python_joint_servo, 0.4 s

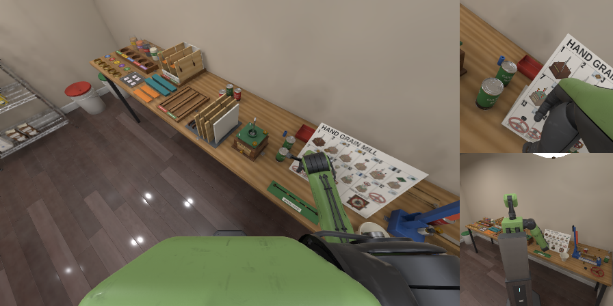R joints -4 26 115 -84 47, 443 -330 168, 0 1 -100, 78 -63 -1, 21, tips 15 21 124, 15 72 125, 6 44 74, -10 40 66. Torso joints 922. Base. Head 0 58. Camera 119 1 803, 53 0 -85, 0 -100 0
arm.servo_j([-0.068, 0.452, 2.007, -1.461, 0.821])
arm.gripper.move(0.021)
arm.move_thumb(0.015, 0.021, 0.124)
arm.move_index(0.015, 0.072, 0.125)
arm.move_middle(0.006, 0.044, 0.074)
arm.move_ring(-0.010, 0.040, 0.066)
torso.move(0.922)
base.move(0.000, 0.000, 0.000)
head.move(0.000, 1.011)

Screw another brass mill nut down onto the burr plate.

arm.servo_j([-0.070, 0.454, 2.009, -1.462, 0.823])
arm.move_thumb(0.015, 0.022, 0.124)
arm.move_middle(0.006, 0.043, 0.074)
base.move(0.028, -0.002, -0.131)
